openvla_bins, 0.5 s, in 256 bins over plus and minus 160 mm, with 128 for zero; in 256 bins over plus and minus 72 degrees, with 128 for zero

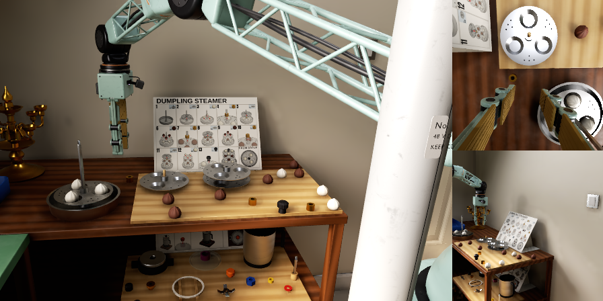R -353 -20 1239, -2 95 31, 0 31 -95, 54. Camera 546, 3 -95 -32

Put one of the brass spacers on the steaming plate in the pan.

133 162 174 128 115 124 78
